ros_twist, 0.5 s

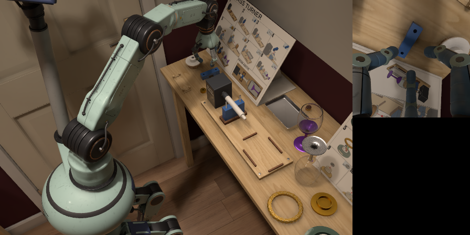R 542 273 84, -1 0 -100, 4 100 0, 48, tips 0 -32 147, 28 16 147, -28 16 147. Base. Camera 30 -799 1101, 19 63 -75, 90 -42 -13

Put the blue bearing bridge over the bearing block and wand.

twist: {linear: {x: -0.001, y: 0.000, z: -0.018}, angular: {x: 0.00, y: 0.00, z: 0.01}}
gripper: {position: 0.048}
thumb: {thumb_x: 0.000, thumb_y: 0.000, thumb_z: 0.000}
index: {index_x: 0.000, index_y: 0.000, index_z: 0.000}
middle: {middle_x: 0.000, middle_y: 0.000, middle_z: 0.000}
cmd_vel: {linear: {x: 0.000, y: 0.000}, angular: {z: 0.000}}
